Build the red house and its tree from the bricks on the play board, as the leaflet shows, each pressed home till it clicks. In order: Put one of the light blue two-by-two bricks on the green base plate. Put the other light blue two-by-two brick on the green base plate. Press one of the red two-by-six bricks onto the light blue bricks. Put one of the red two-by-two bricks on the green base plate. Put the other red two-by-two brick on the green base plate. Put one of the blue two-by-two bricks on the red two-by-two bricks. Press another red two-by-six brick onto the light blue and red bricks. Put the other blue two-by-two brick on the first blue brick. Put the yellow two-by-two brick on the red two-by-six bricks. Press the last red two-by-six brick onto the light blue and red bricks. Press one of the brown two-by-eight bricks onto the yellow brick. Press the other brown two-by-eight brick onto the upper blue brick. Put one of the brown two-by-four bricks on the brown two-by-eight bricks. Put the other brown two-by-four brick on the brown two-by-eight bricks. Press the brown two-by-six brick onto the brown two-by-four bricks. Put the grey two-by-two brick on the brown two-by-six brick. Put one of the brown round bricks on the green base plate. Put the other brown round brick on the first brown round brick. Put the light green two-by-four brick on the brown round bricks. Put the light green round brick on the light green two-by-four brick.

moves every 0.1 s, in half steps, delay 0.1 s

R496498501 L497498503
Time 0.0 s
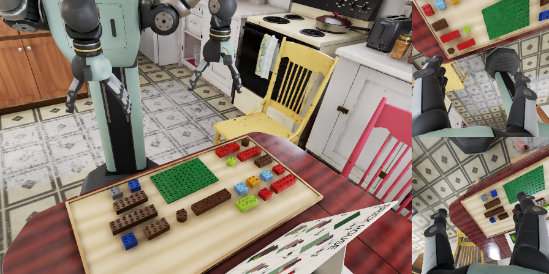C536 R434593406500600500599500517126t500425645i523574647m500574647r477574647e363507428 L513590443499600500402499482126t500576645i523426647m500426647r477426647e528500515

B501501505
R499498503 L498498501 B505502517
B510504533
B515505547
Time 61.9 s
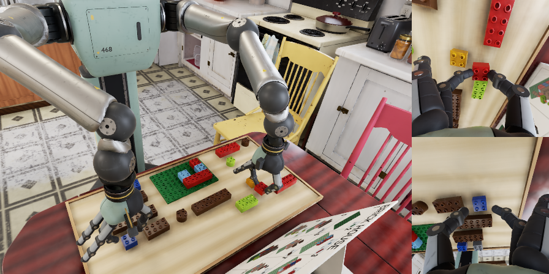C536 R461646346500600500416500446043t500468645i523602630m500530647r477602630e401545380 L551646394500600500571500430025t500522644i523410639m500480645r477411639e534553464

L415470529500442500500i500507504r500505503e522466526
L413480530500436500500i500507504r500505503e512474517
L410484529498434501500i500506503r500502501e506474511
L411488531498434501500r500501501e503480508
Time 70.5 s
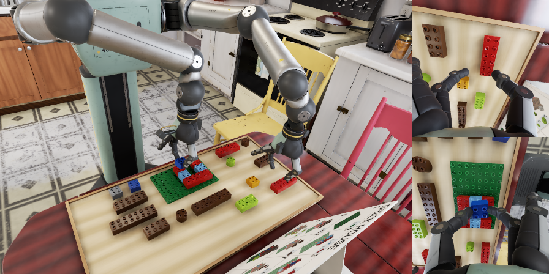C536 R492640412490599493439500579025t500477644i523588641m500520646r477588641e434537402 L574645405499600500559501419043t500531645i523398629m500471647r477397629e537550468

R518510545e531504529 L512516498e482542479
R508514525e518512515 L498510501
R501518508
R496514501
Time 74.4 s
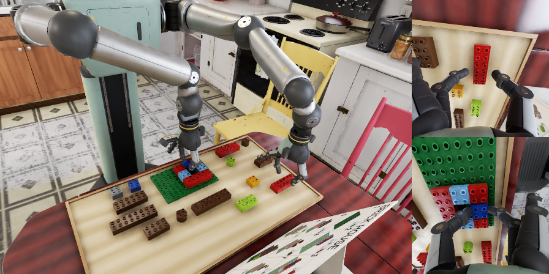C536 R495652417501600500444500583025t500477644i523588641m500520646r477588641e432545398 L576648405500600500558500419043t500531645i523398629m500471647r477397629e536555466

R496516501
R496520501
hold
hold
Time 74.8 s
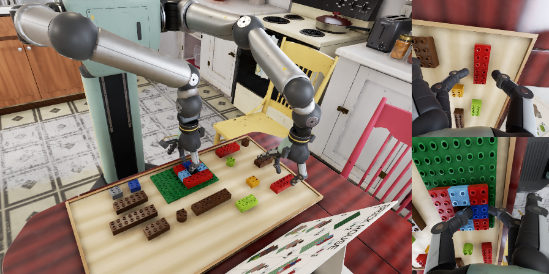C536 R495653417501600500444501583025t500477644i523588641m500520646r477588641e432546398 L576647405500600500558500419043t500531645i523398629m500471647r477397629e536555466

R496508501
R496504501
R496504501
hold
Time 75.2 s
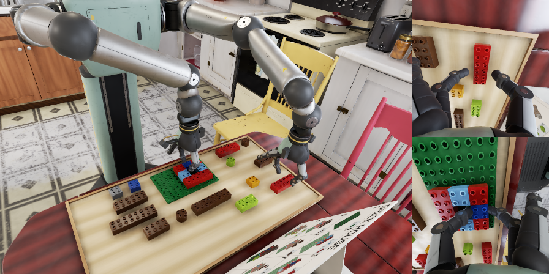C536 R495653417501600500444500583025t500477644i523588641m500520646r477588641e432546398 L576648405500600500558500419043t500531645i523398629m500471647r477397629e536555466

hold
L499510503
L501522502
L498528501
L496526501
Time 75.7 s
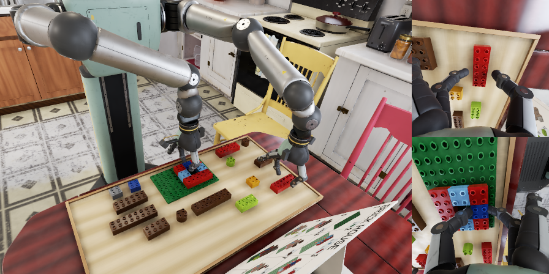C536 R495653417501600500444500583025t500477644i523588641m500520646r477588641e432546398 L576651404500600500558500419043t500531645i523398629m500471647r477397629e535558465

L497516503
hold
hold
L497498503
hold
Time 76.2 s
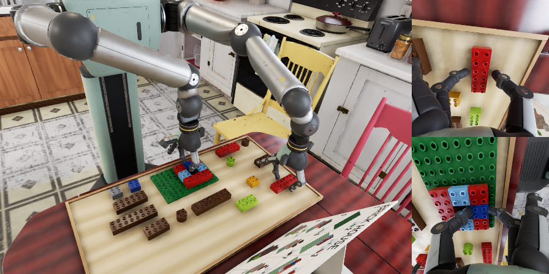C536 R495653417501600500444500583025t500477644i523588641m500520646r477588641e432546398 L576654404500600500558500419043t500531645i523398629m500471647r477397629e535560465

hold
R496502501t500518493m500472487 Lt500498500m500502500
R496500501t500506498m500490497 Lt500494500m500505500
Rt500499500m500500501 Lt500491500m500509500
Rm500501500 Lt500495500m500505500
Lt500494500m500505500
Rt500499500 Lt500496499m500506498
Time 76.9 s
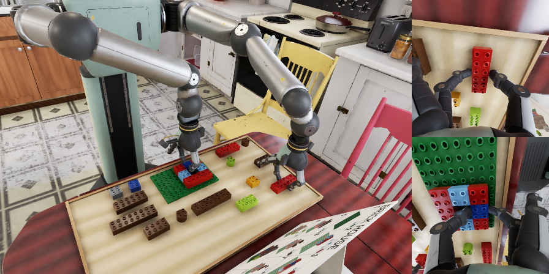C536 R495653417501600500444500583029t500475644i523588641m500522646r477588641e432546398 L576654404500600500558500419030t500524645i523398629m500477647r477397629e535560465

R498498501t500498500m500502500 Lt500486495i500502502m500521492r500505504
R496492501t500493500i500505497m500507500r500505497 Lt500478491i500504504m500533484r500506505
R493480498t500492500i500508494m500509500r500508494 Lt500475489i500506505m500536482r500506505
R485468493t500495500i500511491m500506500r500511491 L495494504i500506505m500536482r500506505
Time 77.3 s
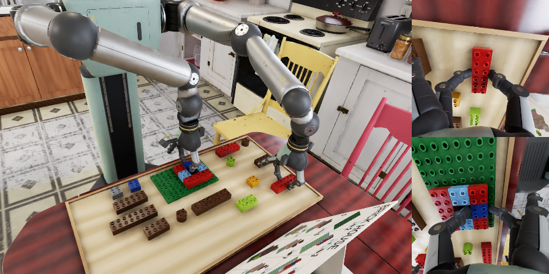C536 R494651417500600500444500583039t500470644i523591638m500527646r477591638e432544397 L577654404500600500558500419025t500522644i523401632m500479646r477402633e535560465

R466462480500502500500t500499500i500510492m500502500r500510492 L491482505i500506505r500506505
R440462468500504500500i500508494r500508494e447468468 L483468506500496500500i500507505r500507505
R412468452500506500500e421466455 L461458509500482500500i500507505r500507504
R393478442500506500500i500502498 L435456514500466500500i500507504r500507504
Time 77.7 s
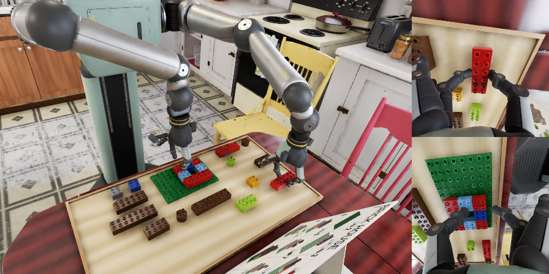C536 R483644410501600500446501584043t500469644i523602630m500530646r477602630e419537390 L573649405500600500563500422025t500522644i523409638m500479646r477410639e538554469

R388488439500508500500r500501499 L419460515499452498500i500507504r500507504
R391498440501508502500i500502498 L414468515499440498500i500507504r500507504e521476531
R407512450i500503497 L414478515498436501500i500507504r500507503e515478525
R429520461500502500500 L414484515498436501500i500507503r500505502e508478516
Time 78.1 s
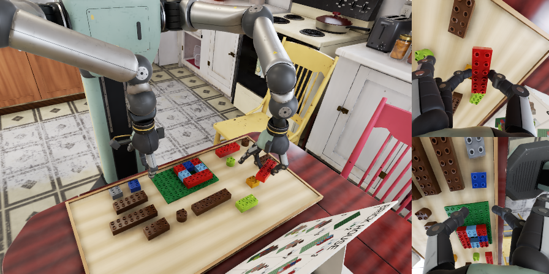C536 R460644397500600500450500587043t500469644i523600631m500530646r477601631e397536381 L555642408501600500589499454025t500522644i523417643m500479646r477419644e545548478

R459524478 L413488517500434500500r500504502e500478506
R485522494 L410490516501434502500e496482499
R496514501 L410492516499434503500e495484498
L415494517498436501500e494490494
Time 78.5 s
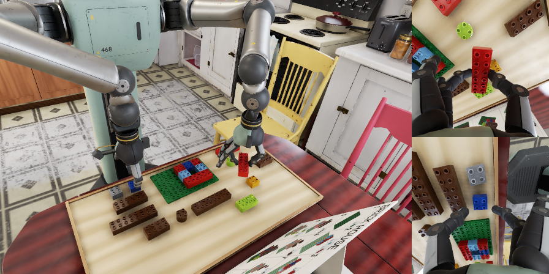C536 R455648394500600500451500587043t500469644i523600631m500530646r477601631e393538379 L536640411500600500600500501025t500522644i523422645m500479646r477422645e545543479

L412494515498434501500e490490489
L410496516498436501500e486490484
L412498515500446500500e484498478
L420502515501458502500e481498475
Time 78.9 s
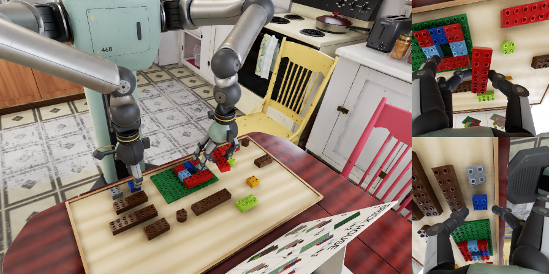C536 R455648394500600500451500587043t500469644i523600631m500530646r477601631e393538379 L519639413501600499591499541025t500522644i523422645m500479646r477422645e543541478

L432508513501474502500e479492476
L451510511e483496481
L472514505
L491518503
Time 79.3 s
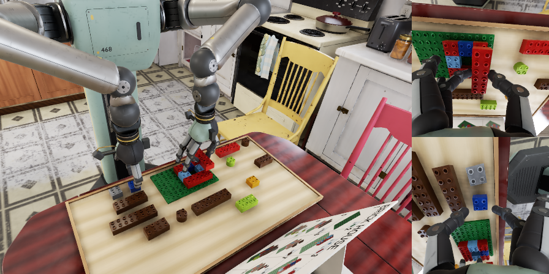C536 R455648394500600500451500587043t500469644i523600631m500530646r477601631e393538380 L506641415500600500583499555025t500522644i523422645m500479646r477422645e540539473

L501514502498498501500
L501510502
L499504503500500500500
hold
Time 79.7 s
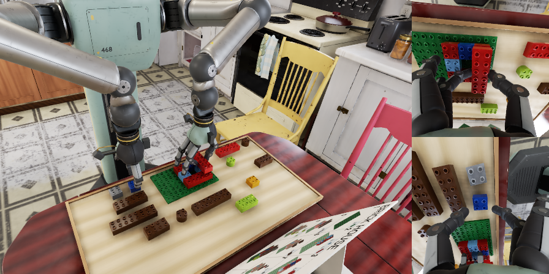C536 R455648394500600500451500587043t500469644i523600631m500530646r477601631e393538380 L506645416500600500583500556025t500522644i523422645m500479646r477422645e540542473

hold
hold
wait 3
L502498499
hold
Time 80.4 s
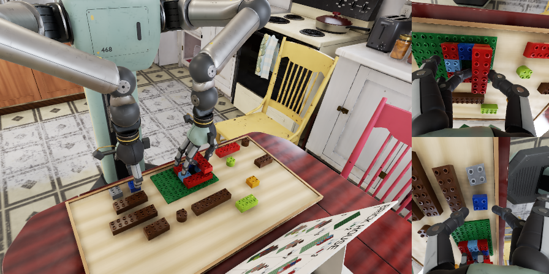C536 R455648394500600500451500587043t500469644i523600631m500530646r477601631e393538380 L506645415500600500583500556025t500522644i523422645m500479646r477422645e540542473

L501498502
hold
hold
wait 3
L501502502501498504500
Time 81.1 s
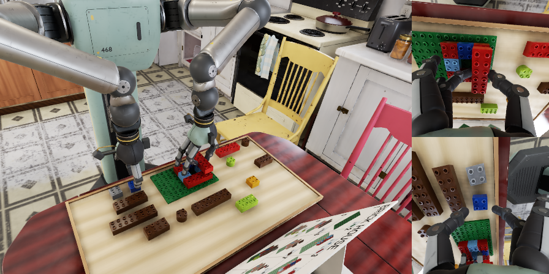C536 R455648394500600500451500587043t500469644i523600631m500530646r477601631e393538380 L506645415500600500583500556025t500522644i523422645m500479646r477422645e540542473

L501506504500496506500
L501510504499496504500
L499510503
L499508503
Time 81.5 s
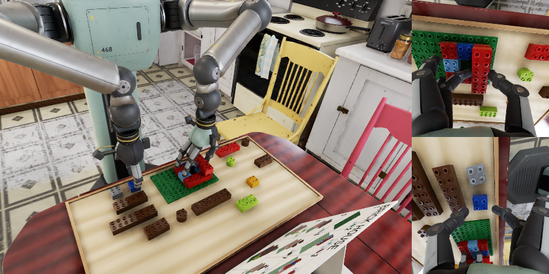C536 R455648394500600500451500587043t500469644i523600631m500530646r477601631e393538380 L506647416497600500582502558025t500522644i523422645m500479646r477422645e541544474

L498506501
L498506501
L499506503
hold
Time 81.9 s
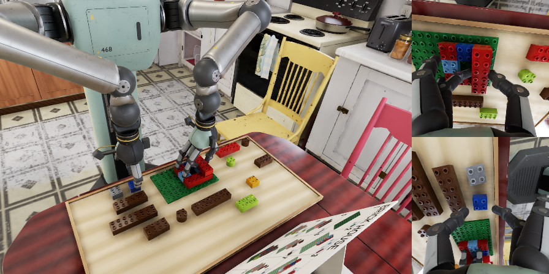C536 R455648395500600500451500587043t500469644i523600631m500530646r477601631e393538380 L506648416497600500582502558025t500522644i523422645m500479646r477422645e541544473

R500500500
L498506501
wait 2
L499504503t500488496m500520493
L499500503t500501500m500501500
Lm500499500
hold
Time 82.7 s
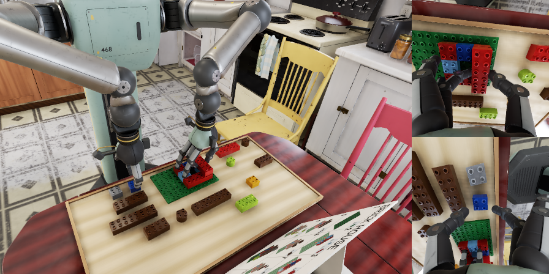C536 R455648394500600500451500587043t500469644i523600631m500530646r477601631e393538380 L506647416497600500582502558028t500523644i523422645m500478646r477422645e541544473

Lt500500499
Lt500501500i500498499m500499500r500498499
L498496501t500505500i500497499m500496500r500497499
L498492501t500508500i500487493m500493500r500486493
L500478500i500483490r500482489
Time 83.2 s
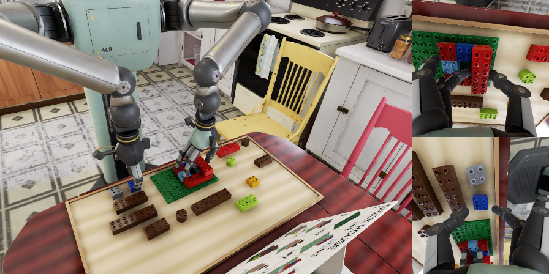C536 R455648394500600500451500587043t500469644i523600631m500530646r477601631e393538380 L506647416497600500582502558034t500526644i523419644m500475646r477420644e541544473

L501466502500496500500t500504500i500484490m500497500r500485489
L499470503501482496500i500488491r500491493
L498484501500464494500t500500501i500493494
L498492501499444496500i500495496r500495496e496502495
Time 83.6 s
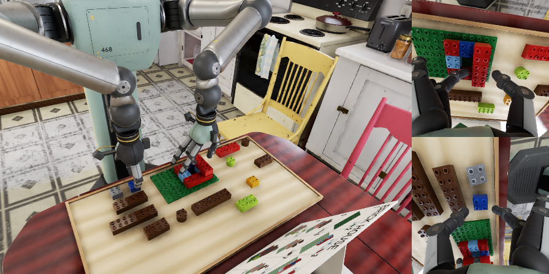C536 R455648394500600500451500587043t500469644i523600631m500530646r477601631e393538380 L506642416499600500576501565043t500531644i523401632m500470646r477405636e541542474

L500498500499430498500r500496497e499504496
L503500501499428498500r500496497e494494494
L501500502500426500500r500496496
L501498502498426501500r500497497e503506501
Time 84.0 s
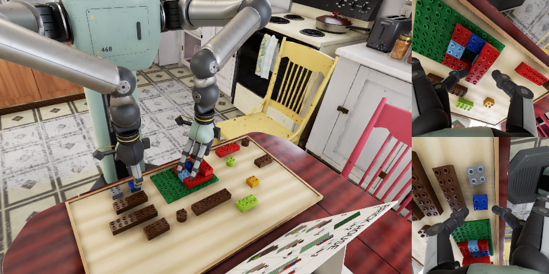C536 R455648394500600500451500587043t500469644i523600631m500530646r477601631e393538380 L507642415501600500535500594043t500531645i523397629m500470646r477400632e540542473

L500498500498426501500r500496497
L500498500499428498500e497494497
L501498502499426498500
L500498500497426499500r500499499e499504498
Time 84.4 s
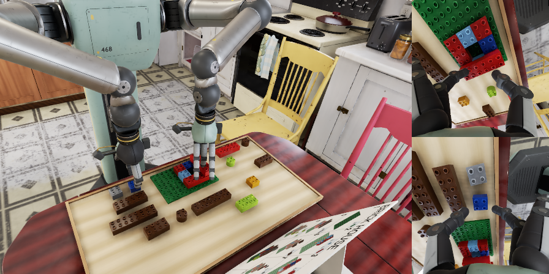C536 R455648394500600500451500587043t500469644i523600631m500530646r477601631e393538379 L507642415501600500479500598043t500531645i523397629m500470646r477398630e540542473

L501500502498432501500
L501498502500458500500
L499498503500486500500
hold
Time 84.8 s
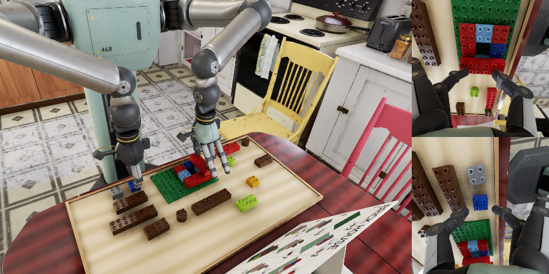C536 R455648394500600500451500587043t500469644i523600631m500530646r477601631e393538380 L507642415500600500443500582043t500531645i523397629m500470646r477397629e541543474

hold
hold
L496502501500498500500
L494504500
L496506499
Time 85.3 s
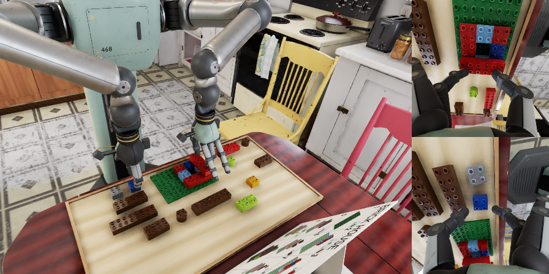C536 R455648394500600500451500587043t500469644i523600631m500530646r477601631e393538380 L507642415500600500442500581043t500531645i523397629m500470646r477397629e541544473

L498508501
L499518503
L499528503501500502500
L501532502503500501500m500499501
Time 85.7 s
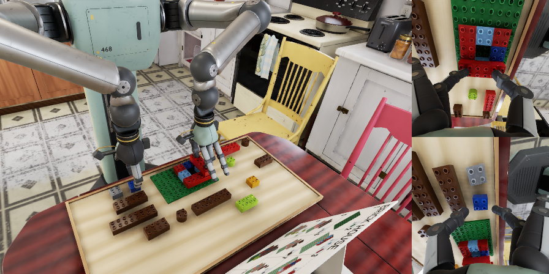C536 R455648394501600500451500587043t500469644i523600631m500530646r477601631e393538379 L506644415500600500442500581042t500531645i523397629m500472646r477397629e541545473

L501536502503500501500
L499536503500500500500m500498502
L499532503497500499500
L498532505497500497500t500500501m500498502
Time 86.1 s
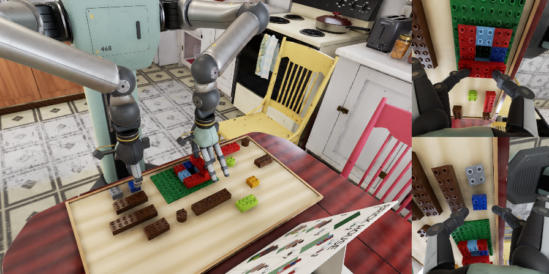C536 R455648395501600500451500587043t500469644i523600631m500530646r477601631e393539379 L506645415499600501442499581041t500531644i523398629m500472645r477397629e540546472

L497530503494500496500t500497500i500501501m500504500r500502502
L499520503497500497500t500496500i500503503m500507500r500505504
L499508503500500500500i500505504r500506505
L499504503
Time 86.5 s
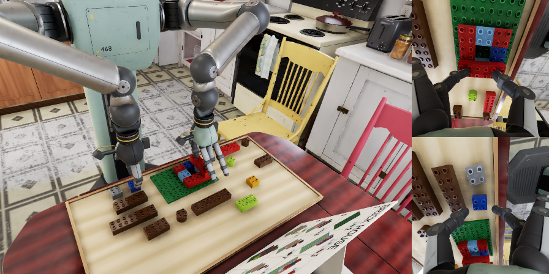C536 R455648395500600500451500587043t500469644i523600631m500530646r477601631e393539380 L506645415500600500442500581041t500531643i523398630m500472645r477399631e541546473

L497500503t500495500i500504503m500506499r500506504
Lt500493500i500506505m500507499r500506505
Lt500495500i500506505m500506499r500507505
Lt500497500i500507505m500504499r500507504
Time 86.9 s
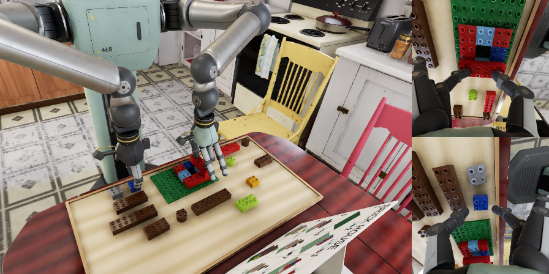C536 R455648394500600500451500587043t500469644i523600631m500530646r477601631e393538379 L506644415500600500442500581038t500529644i523405636m500474646r477407637e541546473

L498502501500500500500t500499500i500501500m500503499r500501501
Li500497498m500502499r500500499
Lt500501500i500497498m500501500r500497498
R499500503 Li500498498m500499500r500496497
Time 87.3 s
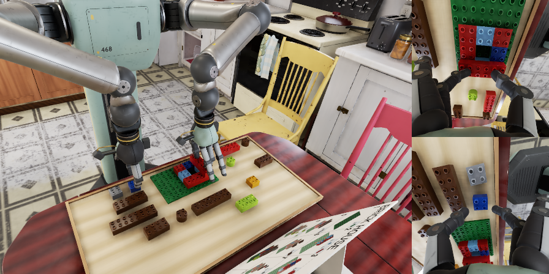C536 R455648394500600500451500587043t500469644i523600631m500530646r477601631e393538379 L506644415500600500442500581038t500530644i523407637m500474646r477410639e541546473

R495504504500502500500 Li500496497r500494496
R491510505500504500500 Li500496497m500498500r500494496
R493516504 Li500496497r500495496
R497520503 Li500497497
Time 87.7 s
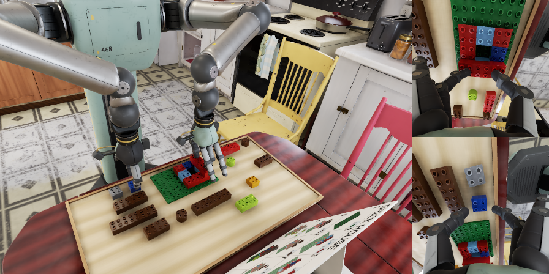C536 R454650395500600500452500588043t500469644i523600631m500530646r477601631e393540379 L506644415500600500442500581039t500530644i523403634m500473646r477403634e541546473

R501522502 L499502503r500498498
R501520502 Lr500498498
R498510501 Lr500498498
R498502501
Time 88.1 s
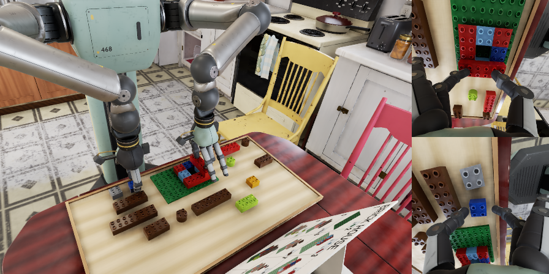C536 R454654395500600500452500588043t500469644i523600631m500530646r477601631e394542379 L506644415500600500442500581040t500530644i523400632m500472646r477401632e541546473

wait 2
Lt500501501i500499500r500499500
Ri500502498m500499500 L499500503m500499501
Rt500504500m500495500 L499490503i500499499r500499500
Rt500508500m500492500 L501478502t500502500i500499499m500497500r500499499
